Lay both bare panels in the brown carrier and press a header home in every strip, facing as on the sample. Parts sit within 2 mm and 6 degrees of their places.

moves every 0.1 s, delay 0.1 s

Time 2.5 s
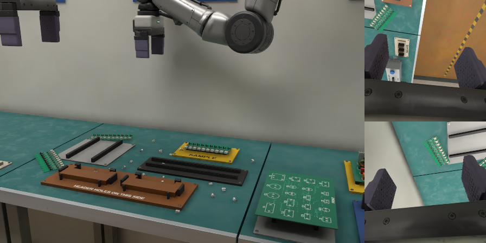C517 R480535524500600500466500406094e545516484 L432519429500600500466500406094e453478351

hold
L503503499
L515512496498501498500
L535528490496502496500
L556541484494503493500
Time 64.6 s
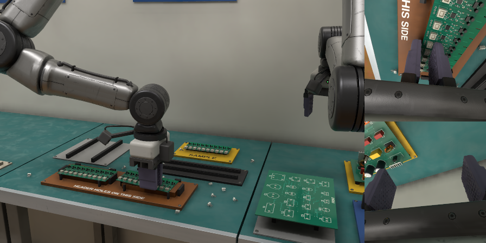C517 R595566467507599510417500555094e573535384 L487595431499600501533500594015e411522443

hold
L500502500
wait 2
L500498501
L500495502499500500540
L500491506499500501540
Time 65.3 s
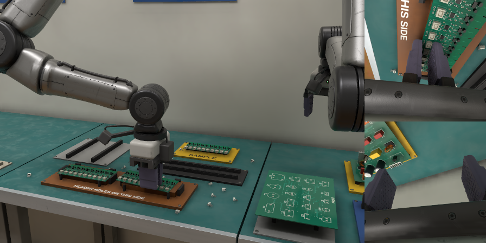C517 R595566467507599510417500555094e572535384 L487594432499600501533500594012e410522443

L500491511499501501540
L501496513499501502540
L501503511499501502540
L501505506499500501540
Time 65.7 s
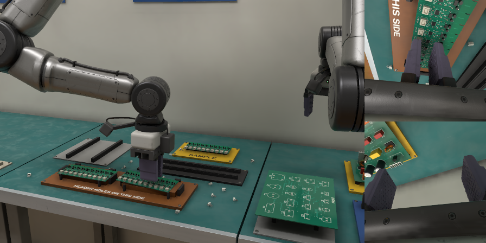C517 R595566467507599510417500555094e573535384 L487591436497600499534502594019e410522445

L500505502500500500540
L500503500500500500533
hold
hold
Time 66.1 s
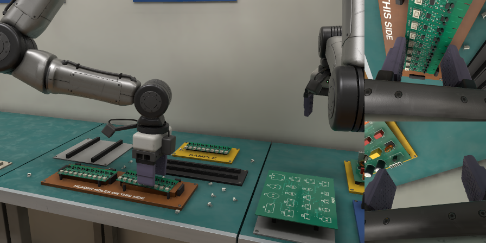C517 R595566467507599510417500555094e573535384 L487593437496600499534503594055e411523446

hold
hold
L498497500
L495494500501500500494
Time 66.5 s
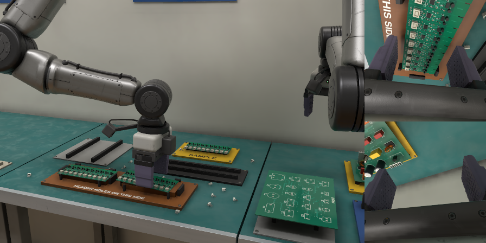C517 R595566467507599510417500555094e572535384 L487593437496600498534503594070e411523446

L486494501502502500500
L479497501502503500500
L478501501502502500500
L484504501502502500494
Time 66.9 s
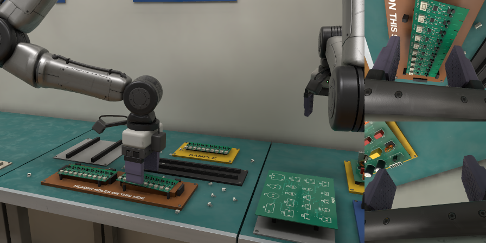C517 R595566467507599510417500555094e573535384 L480591437496600501537500593064e406520447

L492505501
L498505500501500500494
L500503500
L500501500500500500494
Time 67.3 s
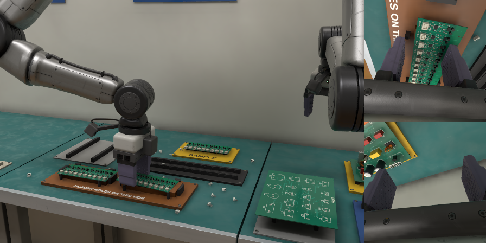C517 R595566467507599510417500555094e573535384 L477593438496600503538499593053e404517448

hold
L500500500500500500494
hold
L500500500500500500494
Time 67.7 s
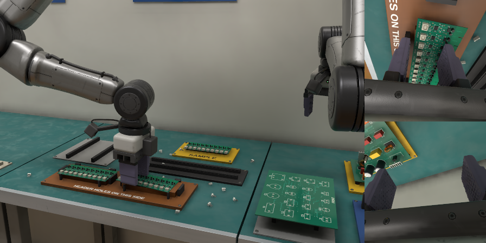C517 R595566467507599510417500555094e572535384 L477593438496600503538498593041e404517448

hold
L500500500500500500494
hold
L500500500500500500494
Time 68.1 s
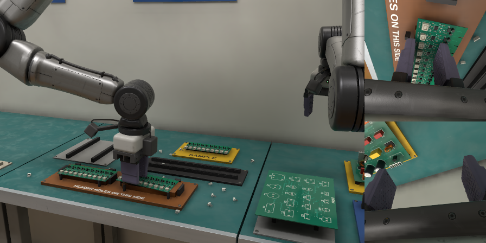C517 R595566467507599510417500555094e572535384 L477593438496600503538498593029e404517448

hold
L500500500500500500494
hold
L500500500500500500496
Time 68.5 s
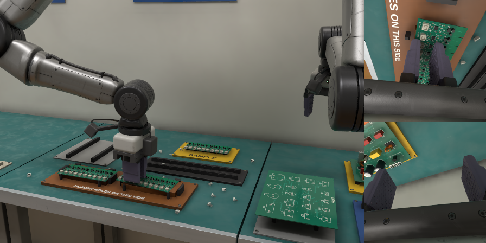C517 R595566467507599510417500555094e573535384 L477593438496600503538498593016e404517448

L500499500
L500497500
L501495500
L503494499
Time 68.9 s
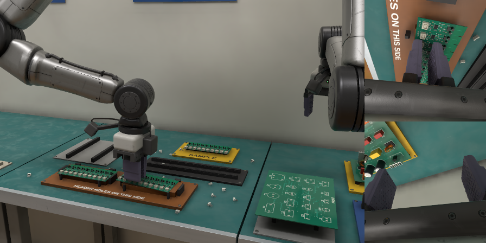C517 R595566467507599510417500555094e573535384 L477593438496600503538498593012e403517448

L509495498500500500540
L519497497499501499540e512511498
L524499497499501499540
L522503498500501500540
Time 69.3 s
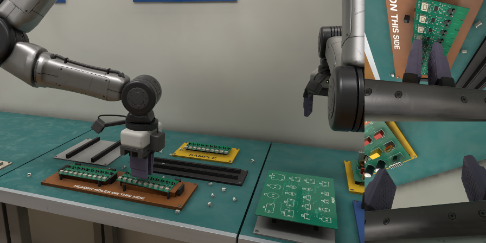C517 R595566467507599510417500555094e572535384 L483591437497600502539499592013e406519447

L515505497500501500540
L508506498500500500540
L502505500500500500535
hold
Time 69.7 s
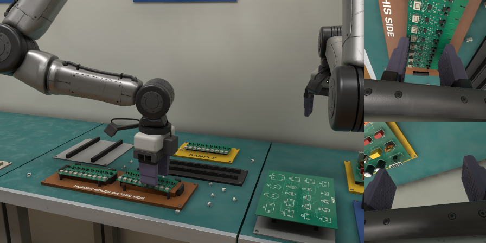C517 R595566467507599510417500555094e573535384 L488592436497600502539499592044e412524445

hold
hold
hold
L500503501
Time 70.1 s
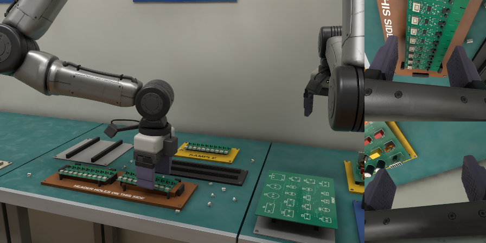C517 R595566467507599510417500555094e572535384 L488593436497600502539499592070e412524446

L501506501500500499500
L501506501
L501505500
L500504500
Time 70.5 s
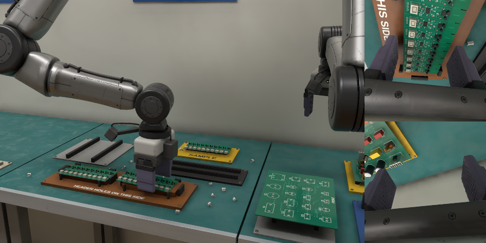C517 R595566467507599510417500555094e572535384 L489595436498600502539499592070e412524446

L500502500
L500501500
L500500500500500500494
hold
L500500500
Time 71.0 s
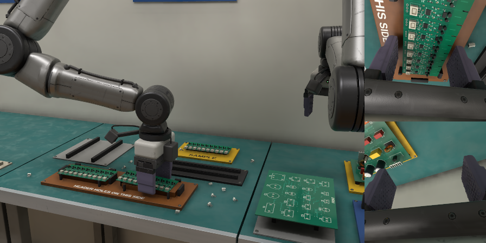C517 R595566467507599510417500555094e572535384 L489596436498600502539498592070e413524446

hold
L500500500500500500494
hold
L500500500500500500494
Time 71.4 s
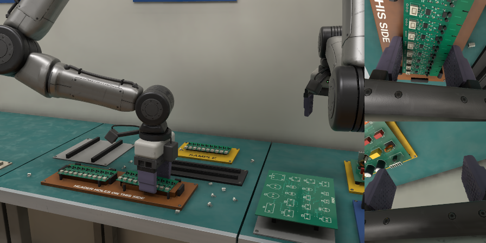C517 R595566467507599510417500555094e573535384 L489596436498600502539499592058e413524446

hold
hold
L500500500500500500504
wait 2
L500499500
L501497500
L503497499500498499500
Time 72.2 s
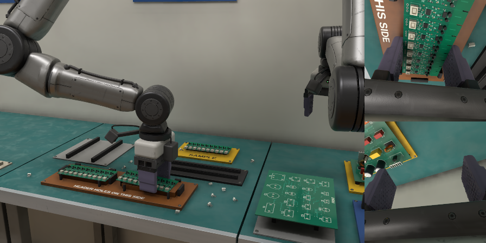C517 R595566467507599510417500555094e573535384 L489596436498600502539498592057e413524446

L505498497499496499500
L506499496498496499500
L507500496498496498500
L505501497
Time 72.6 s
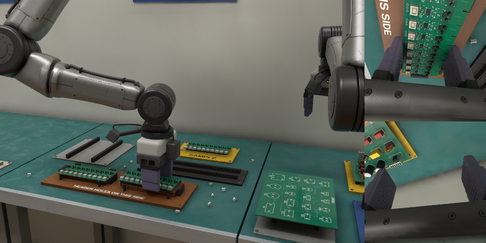C517 R595566467507599510417500555094e572535384 L490595436499600501536499593057e413525445

hold
hold
hold
L499501501
L499502501
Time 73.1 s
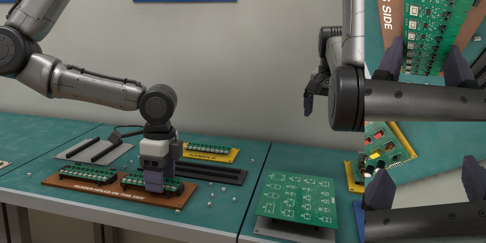C517 R595566467507599510417500555094e572535384 L492595435501600500533500594057e414525444

hold
L500502500
L500502500
L500502500
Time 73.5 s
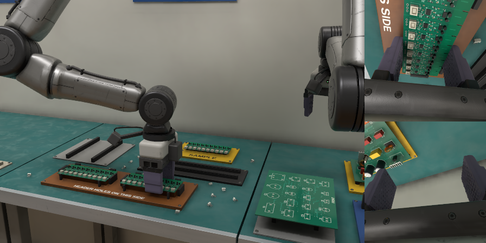C517 R595566467507599510417500555094e572535384 L492596435501600500533500594057e414525444

hold
L500501500499500500510
L500500500499500500507
hold
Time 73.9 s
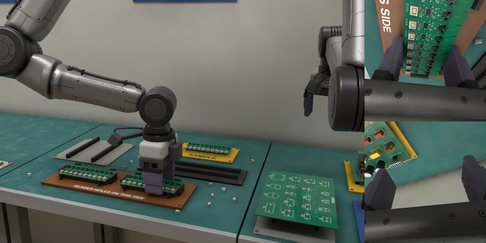C517 R595566467507599510417500555094e573535384 L492597435501600499533501594057e414525444

hold
hold
hold
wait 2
L500496501
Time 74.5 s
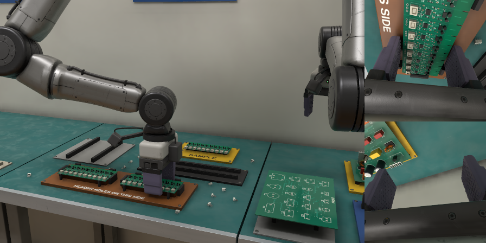C517 R595566467507599510417500555094e572535384 L492597435501600499533501594064e414525444

L499492503500500499494
L495489511499501497500
L489488521498502494500
L482490537497504490500
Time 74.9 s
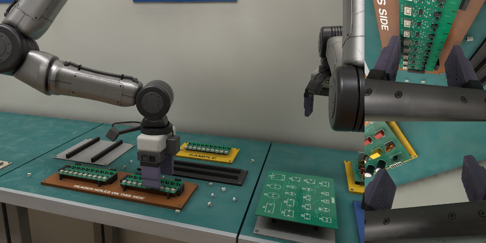C517 R595566467507599510417500555094e573535384 L490593438504600498534501594059e412524446

L476493550495505486494
L473496557494505484500
L474498557494506483494
L476502551494506485500
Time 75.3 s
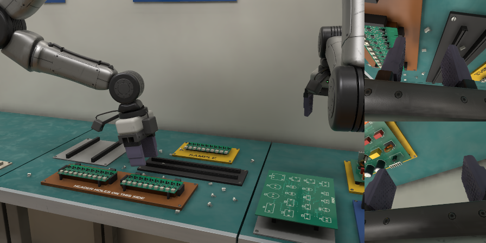C517 R595566467507599511417500555094e572535384 L480590459524597490541499591047e397512466

L479507544495504487494
L487512529496502491500
L494514514498501496494
L499512503
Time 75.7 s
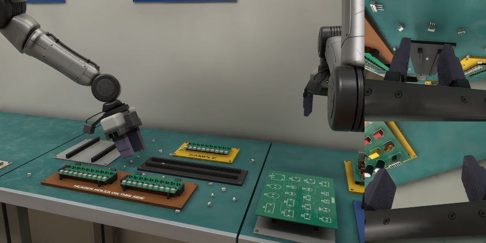C517 R595566467507599511417500555094e573535384 L472594476538591482546498589035e391500484

L500508500500500500494
hold
L500501500500500500494
hold
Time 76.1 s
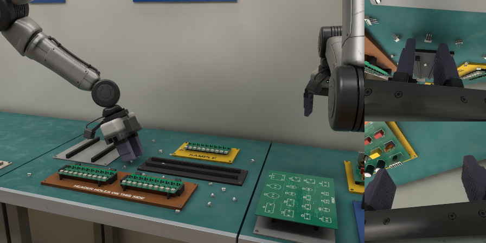C517 R595566467507599510417500555094e573535384 L472597476539590482546498589023e392501485

L501500499500500500494
hold
hold
L500501500499500500500
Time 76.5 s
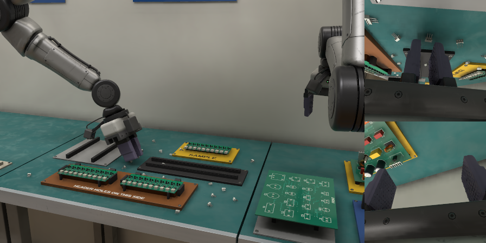C517 R595566467507599510417500555094e573535384 L472597476539590482546498589015e392501485

L500503501
L500504501499501500500
L500503500
L500501500499500500500
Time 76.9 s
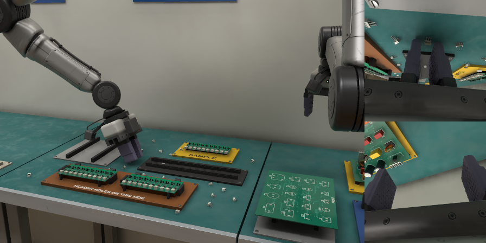C517 R595566467507599510417500555094e572535384 L472598476539590480547499588015e393502485

hold
hold
L500500500500500500497
hold
hold
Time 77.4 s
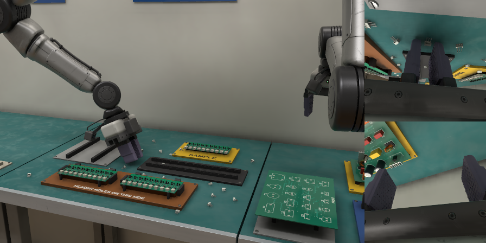C517 R595566467507599510417500555094e572535384 L472598476539590480547500589015e393502486

L500500500500500500497
hold
L500500500500500500497
hold
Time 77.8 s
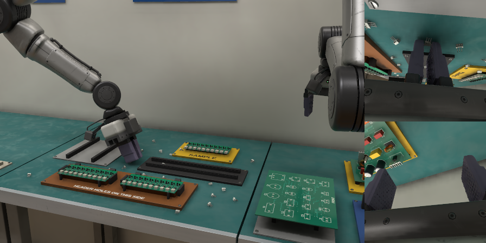C517 R595566467507599510417500555094e572535384 L472598476539590480547500589009e393502486

hold
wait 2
L500497500
L500492500500499501500
L496486498500496502500
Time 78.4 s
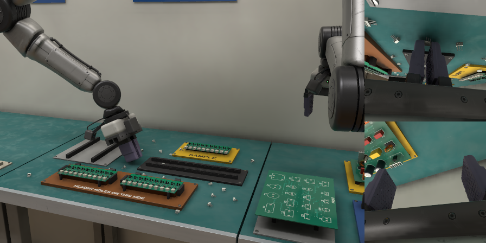C517 R595566467507599510417500555094e572535384 L472597476539590480546500589007e393502486

L491483495501490502500
L483485489502480505500
L476488485502470508500
L471493482501464509500
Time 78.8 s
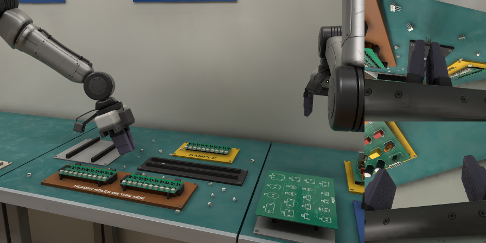C517 R595566467507599510417500555094e573535384 L467591473536593490526501597007e388496480

L468498481500460510500
L466500480499457511500
L463501478497455512500
L462502477495453511500e496486464
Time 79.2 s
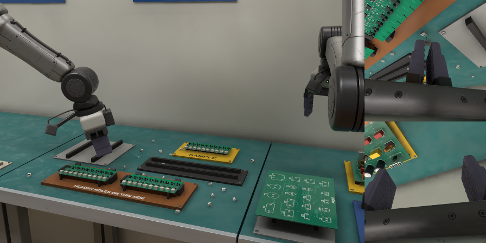C517 R595566467507599510417500555094e573535384 L453589465522597507466501594007e383489462

L461503478493453510500e496488489
L465504480492457509500e495490509
L471504484493463506500e496493518
L479506488494473504500e498497515
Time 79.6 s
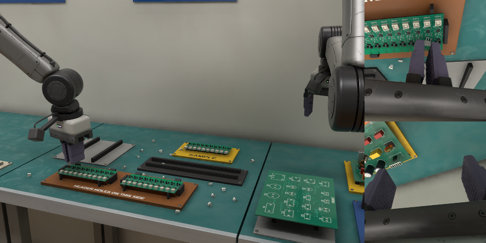C517 R595566467507599510417500555094e573535384 L439590456505600506419500559007e381484455

L487507492496483502500e500500506
L494507496498492501500e501502499
L498506498499497500500
L500504500
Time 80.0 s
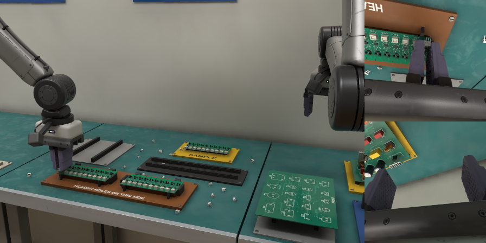C517 R595566467507599510417500555094e572535384 L432593453500600501406500534007e381484458

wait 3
L500500499
hold
hold
L500501500500500500505
hold
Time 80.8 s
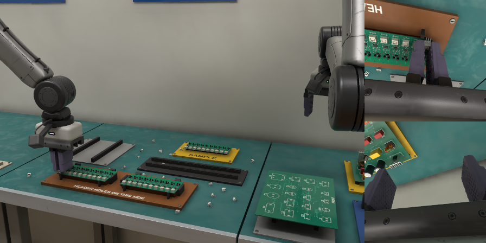C517 R595566467507599510417500555094e572535384 L432594452500600500406500533007e381484458

hold
hold
hold
hold
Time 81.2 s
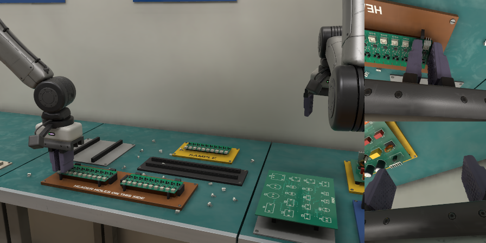C517 R595566467507599510417500555094e572535384 L432594452500600500406500533012e381484458

L500498500
L501497500
L504498499
L507500497499501501500
hold
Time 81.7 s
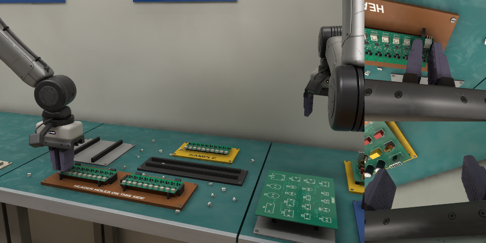C517 R595566467507599510417500555094e572535384 L433593452500600500406500533012e381484458

L502503499500500500500
L500507501
L500509501
hold
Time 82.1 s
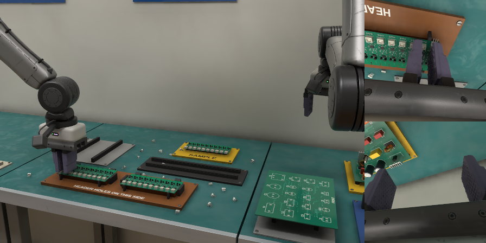C517 R595566467507599510417500555094e573535384 L434594451500600500406500534012e382486457

hold
hold
L499501501501500500500
L496494502502499499500
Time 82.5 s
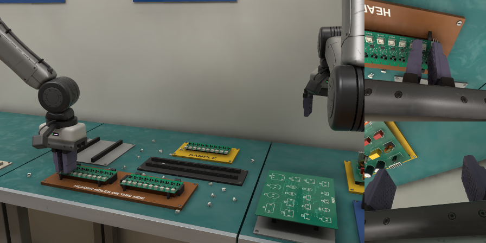C517 R594566467507599510417500555094e572535384 L434594451500600499406500534012e382486457

L488491504506496498500e494485505
L480491506510494497500e493481505
L473494509514491496500e494480495
L467496511517489496500e495479484
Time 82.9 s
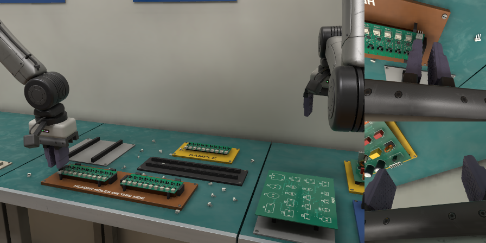C517 R595566467507599510417500555094e572535384 L428591454503599511404500527012e379481458

L463498511519488496500e497485488
L464504511519488497500e500496491
L470510511517490498500e502504488
L482512506510494499500e504510489
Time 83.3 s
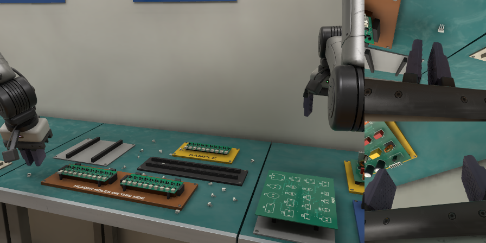C517 R595566467507599510417500555094e573535384 L413592459503593537401500510012e378475454

L493511502504497499500e503509496
L498509502e502507500
L499506501e501505503
hold
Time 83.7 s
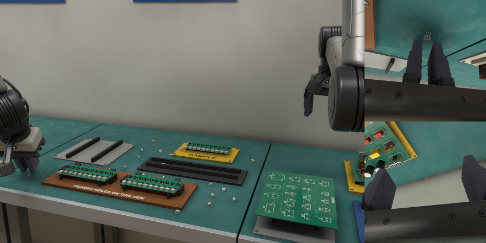C517 R595566467507599510417500555094e573535384 L409596460503590543400500506012e379478451

hold
hold
L501502501
L501504501e501505503
L501504500e501505506
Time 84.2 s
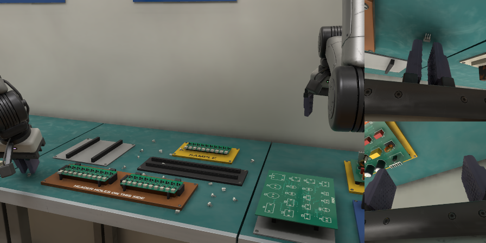C517 R595566467507599510417500555094e572535384 L409597460503590543400500506012e380479452

L500502501501500501500e501504506
hold
hold
hold
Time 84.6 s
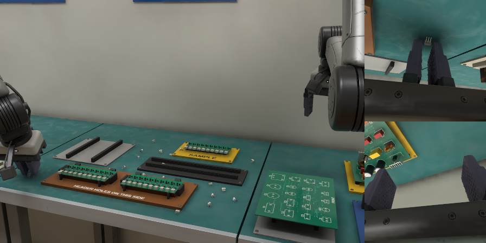C517 R595566467507599510417500555094e572535384 L410598460502590544400499506012e380481453

L500500500500500500497
hold
hold
L500500500500500500497
hold
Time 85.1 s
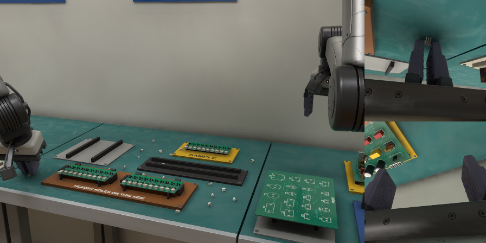C517 R595566467507599510417500555094e572535384 L410598460502590544400499506009e380481453

hold
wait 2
L500497500
L502493499499500500500e498497510
L506489498496502500500e496493520
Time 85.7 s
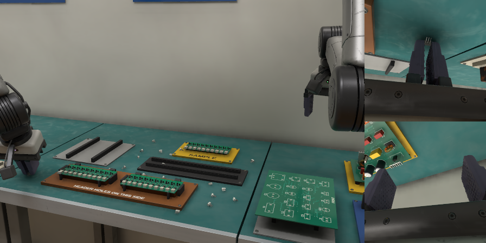C517 R595566467507599510417500555094e573535384 L410597460502590544400499506007e380481454

L514487496493504500500e496492526
L531490491485509502500e499499528
L545495485477514504500e503508524
L547499485477514504500
